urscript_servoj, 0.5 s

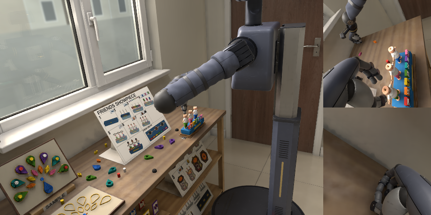R joints 54 27 -65 39 41 -37 37, 710 -336 749, 0 0 -100, 98 -22 0, 0, tips 18 41 102, 20 54 102, 6 43 67, -10 40 59, -21 40 54. L joints 59 42 -85 122 49 -52 22, 402 27 891, 0 -2 -100, -46 89 -2, 30, tips 15 -24 125, 24 -69 125, 6 -69 125, -10 -40 66, -21 -39 60. Torso joints 733. Base. Camera -157 1245 1443, 47 -81 -36, -88 -46 -10
servoj([0.9364, 0.4676, -1.1368, 0.6812, 0.7186, -0.6442, 0.6467]) # right
rq_move(255) # right
set_thumb([0.018, 0.041, 0.102]) # right
set_index([0.020, 0.054, 0.102]) # right
set_middle([0.006, 0.043, 0.067]) # right
set_ring([-0.010, 0.040, 0.059]) # right
set_little([-0.021, 0.040, 0.054]) # right
servoj([1.0335, 0.7358, -1.4912, 2.1311, 0.8594, -0.9056, 0.3782]) # left
rq_move(175) # left
set_thumb([0.015, -0.024, 0.125]) # left
set_index([0.024, -0.069, 0.125]) # left
set_middle([0.006, -0.069, 0.125]) # left
set_ring([-0.010, -0.040, 0.066]) # left
set_little([-0.021, -0.039, 0.060]) # left
set_torso([0.733])
set_base([0.000, 0.000, 0.0000])

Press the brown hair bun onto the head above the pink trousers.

servoj([0.9389, 0.4826, -1.1333, 0.7117, 0.7161, -0.6639, 0.6539]) # right
rq_move(248) # right
set_thumb([0.017, 0.033, 0.105]) # right
set_index([0.018, 0.060, 0.107]) # right
set_middle([0.006, 0.043, 0.073]) # right
set_ring([-0.010, 0.040, 0.066]) # right
set_little([-0.021, 0.038, 0.059]) # right
servoj([1.0334, 0.7359, -1.4912, 2.1317, 0.8586, -0.9060, 0.3788]) # left
rq_move(177) # left
set_little([-0.021, -0.039, 0.059]) # left
set_base([0.000, 0.000, 0.0004])
